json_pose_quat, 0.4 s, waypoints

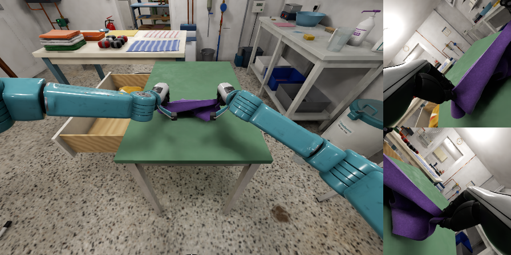R 683 -121 931, 50 -1 -87, 86 13 49, 0, tips 11 39 125, 22 50 126, 5 52 126. L 681 109 932, 50 1 -87, -86 13 -50, 0, tips 17 -38 125, 22 -53 126, 7 -49 126. Base. Head 0 46. Camera 176 0 1297, 70 0 -72, 0 -100 0
{"right": {"position": [0.683, -0.121, 0.931], "rotation": [0.198, 0.638, 0.725, 0.165], "gripper": 0.000, "thumb": [0.011, 0.039, 0.125], "index": [0.022, 0.050, 0.126], "middle": [0.005, 0.052, 0.126]}, "left": {"position": [0.681, 0.109, 0.932], "rotation": [0.198, -0.638, 0.725, -0.168], "gripper": 0.000, "thumb": [0.017, -0.038, 0.125], "index": [0.022, -0.053, 0.126], "middle": [0.007, -0.049, 0.126]}, "base": [0.000, 0.000, 0.000], "head": [0.002, 0.800]}

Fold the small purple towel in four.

{"right": {"position": [0.644, -0.122, 0.897], "rotation": [0.210, 0.637, 0.721, 0.173], "thumb": [0.018, 0.071, 0.111], "index": [0.018, 0.029, 0.116], "middle": [0.005, 0.042, 0.120]}, "left": {"position": [0.643, 0.111, 0.897], "rotation": [0.208, -0.636, 0.722, -0.174], "thumb": [0.018, -0.070, 0.110], "index": [0.019, -0.029, 0.115], "middle": [0.005, -0.038, 0.120]}, "head": [-0.001, 0.800]}
